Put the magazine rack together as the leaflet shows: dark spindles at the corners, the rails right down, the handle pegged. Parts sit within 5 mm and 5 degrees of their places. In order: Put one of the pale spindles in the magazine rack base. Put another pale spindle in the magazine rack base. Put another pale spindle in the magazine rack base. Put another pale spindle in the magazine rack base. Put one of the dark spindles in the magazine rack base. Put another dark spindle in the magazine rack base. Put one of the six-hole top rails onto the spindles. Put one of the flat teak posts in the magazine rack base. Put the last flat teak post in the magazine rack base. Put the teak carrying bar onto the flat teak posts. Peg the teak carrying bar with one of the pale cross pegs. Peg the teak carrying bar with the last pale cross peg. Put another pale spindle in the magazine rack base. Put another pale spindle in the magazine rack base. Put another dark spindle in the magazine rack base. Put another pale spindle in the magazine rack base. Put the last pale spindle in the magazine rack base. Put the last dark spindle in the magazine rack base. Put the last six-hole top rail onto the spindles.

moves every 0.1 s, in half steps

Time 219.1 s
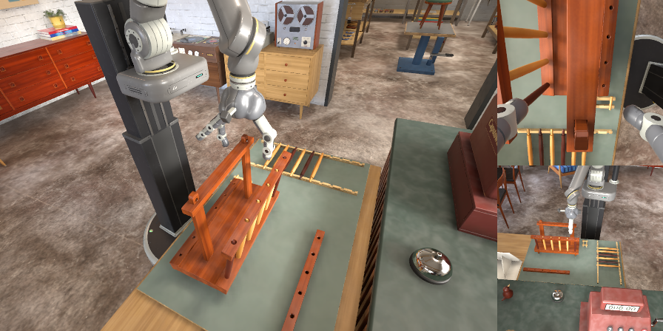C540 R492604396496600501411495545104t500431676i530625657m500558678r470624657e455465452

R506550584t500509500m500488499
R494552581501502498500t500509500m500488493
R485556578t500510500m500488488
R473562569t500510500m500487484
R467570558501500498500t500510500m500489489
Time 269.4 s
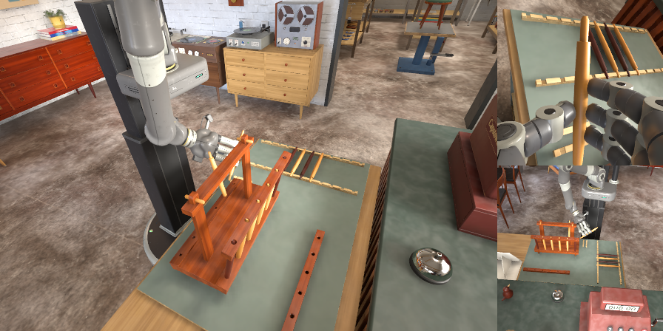C540 R477642437574559532561463430010t500483675i530515677m500516677r470516677e440505397

R413476443524508471500e390548453
R418474440524508471500e390546464
R427472435526508472500e394542474
R436470428527508474500
R451472421527508474500
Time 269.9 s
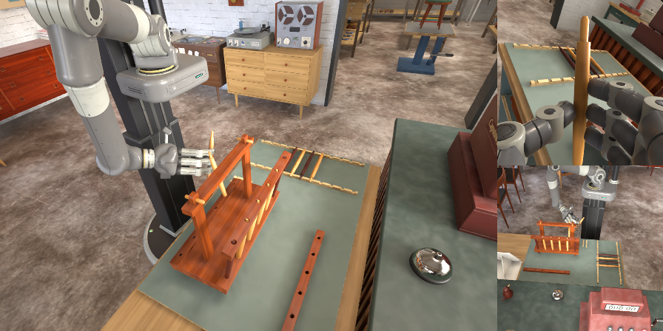C540 R456633419589530536545467417010t500483675i530515677m500516677r470516677e411515389

R466472416527508474500
R486474409529506475500
R505480405529504475500
R520488409528504477500
R531496414526504478500
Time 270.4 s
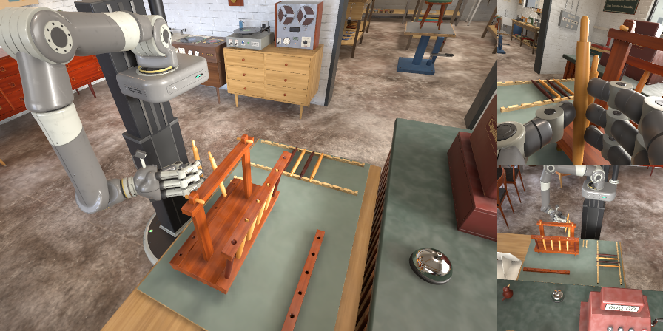C540 R454626394593499536535482408010t500483675i530515677m500516677r470516677e392529387

R532506435519502484500
R524514460513502490500
R516512481
hold
hold
